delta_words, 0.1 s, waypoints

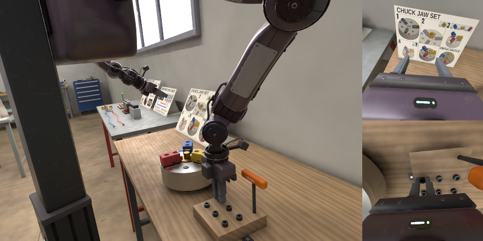R 74 400 586, 0 100 0, 41 0 -91, 15. L -124 172 1238, 70 57 43, 53 0 -85, 70. Base. Camera 1232, -3 26 97, 99 10 0

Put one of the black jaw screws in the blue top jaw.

R up 19 ccw 1 close 14 L left 1 tipaway 0 B500500500
